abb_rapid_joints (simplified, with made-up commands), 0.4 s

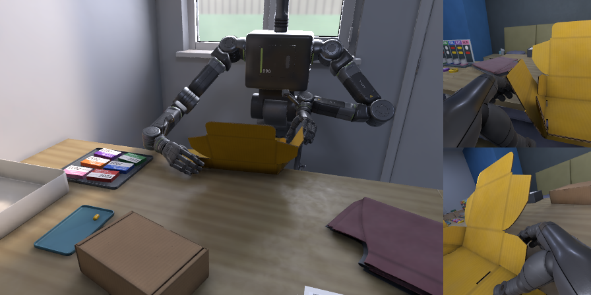R joints 45 29 -31 45 124 -67 -41, 574 -187 825, -17 86 -48, 88 36 31, 87, tips 22 -3 125, 21 99 126, 4 100 125, -12 100 122, -28 100 105. L joints 30 44 -79 140 -34 -94 121, 372 121 873, 61 -33 -72, -74 -56 -37, 83, tips 15 3 124, 21 -95 125, 4 -96 126, -12 -97 121, -28 -96 107. Torso joints 276. Base. Camera 1518 173 1321, -88 -26 -40, -28 96 0
T_ROB_R: MoveAbsJ [44.5,29.3,-30.9,44.5,124.5,-67.1,-41.4], v10, fine, tool0;
T_ROB_R: g_MoveTo 87.2;
T_ROB_R: Set_thumb [22.5,-2.7,125.3];
T_ROB_R: Set_index [20.9,99.3,125.7];
T_ROB_R: Set_middle [4.0,99.6,125.4];
T_ROB_R: Set_ring [-12.4,99.9,121.9];
T_ROB_R: Set_little [-28.0,100.0,104.7];
T_ROB_L: MoveAbsJ [30.3,44.2,-78.8,140.1,-34.5,-93.7,120.7], v10, fine, tool0;
T_ROB_L: g_MoveTo 83.4;
T_ROB_L: Set_thumb [14.9,2.8,124.2];
T_ROB_L: Set_index [20.9,-95.5,125.1];
T_ROB_L: Set_middle [3.9,-95.8,125.6];
T_ROB_L: Set_ring [-12.1,-96.6,121.3];
T_ROB_L: Set_little [-27.7,-95.7,106.7];
Set_torso [275.8];
Set_base [0.0,0.0,0.0];

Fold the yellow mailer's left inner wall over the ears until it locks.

T_ROB_R: MoveAbsJ [43.7,28.8,-30.5,43.0,124.3,-67.7,-45.1], v40, fine, tool0;
T_ROB_R: g_MoveTo 95.6;
T_ROB_R: Set_thumb [-11.6,-18.3,113.5];
T_ROB_R: Set_index [20.6,99.2,126.0];
T_ROB_R: Set_middle [4.1,99.1,125.4];
T_ROB_R: Set_ring [-12.4,99.5,121.8];
T_ROB_R: Set_little [-28.1,100.4,104.2];
T_ROB_L: MoveAbsJ [29.3,33.1,-82.1,134.1,-46.2,-100.9,116.3], v150, fine, tool0;
T_ROB_L: g_MoveTo 83.9;
T_ROB_L: Set_thumb [14.7,2.7,124.3];
T_ROB_L: Set_index [20.9,-96.5,125.1];
T_ROB_L: Set_middle [3.9,-95.9,125.6];
T_ROB_L: Set_ring [-12.1,-96.7,121.3];
T_ROB_L: Set_little [-27.9,-97.3,106.5];
